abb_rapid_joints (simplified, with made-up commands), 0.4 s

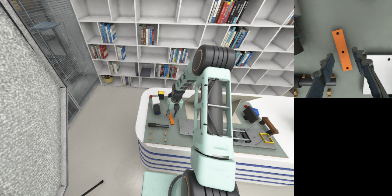R joints 4 52 6 99 -10 30 -6, 538 5 55, 0 -1 -100, 26 -97 1, 47. Torso joints 383. Base. Camera 1 144 786, 69 7 -72, 11 -99 0
MoveAbsJ [3.9,51.7,6.1,98.5,-10.1,30.3,-6.5], v10, fine, tool0;
g_MoveTo 46.6;
Set_torso [383.4];
Set_base [0.0,0.0,0.0];

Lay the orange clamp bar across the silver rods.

MoveAbsJ [3.5,54.7,5.6,97.0,-10.2,28.7,-6.0], v60, fine, tool0;
Set_base [0.0,-0.1,0.0];
